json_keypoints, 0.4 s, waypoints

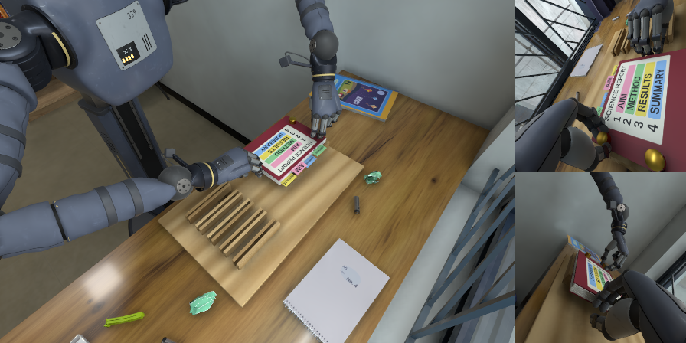R 444 -28 46, 20 46 -87, 34 80 50, 8, tips 15 35 124, 21 58 125, 4 58 126, -12 59 122, -28 61 109. L 549 176 70, 0 0 -100, -54 84 0, 13, tips 15 -33 124, 24 -61 124, 6 -60 124, -10 -43 56, -22 -42 51. Camera 714 -414 630, -33 53 -78, 87 50 -3
{"right": {"points": [420.3, -83.4, 149.8, 439.3, -39.4, 38.9, 448.8, -17.0, 53.0], "thumb": [15.2, 34.8, 124.1], "index": [21.0, 58.0, 125.2], "middle": [4.1, 58.0, 125.6], "ring": [-12.5, 59.2, 121.9], "little": [-27.9, 60.6, 109.5]}, "left": {"points": [549.2, 175.9, 190.0, 540.3, 189.7, 70.0, 557.9, 162.2, 70.0], "thumb": [15.1, -33.2, 123.6], "index": [23.6, -61.2, 124.5], "middle": [5.6, -60.3, 124.4], "ring": [-10.4, -42.7, 55.9], "little": [-21.9, -42.1, 51.1]}}

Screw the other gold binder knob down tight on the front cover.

{"right": {"points": [419.8, -82.5, 149.7, 438.9, -39.7, 38.3, 448.9, -16.7, 52.6], "thumb": [15.1, 35.4, 123.9], "index": [21.0, 58.2, 125.3], "middle": [4.1, 58.1, 124.7], "little": [-27.8, 60.6, 109.5]}, "left": {"points": [548.3, 175.2, 189.6, 548.6, 185.3, 69.6, 547.6, 165.4, 69.6], "thumb": [16.2, -51.2, 117.3], "index": [21.6, -52.0, 121.5], "middle": [5.7, -52.6, 121.3], "ring": [-10.6, -43.0, 55.7], "little": [-21.4, -41.8, 51.4]}}
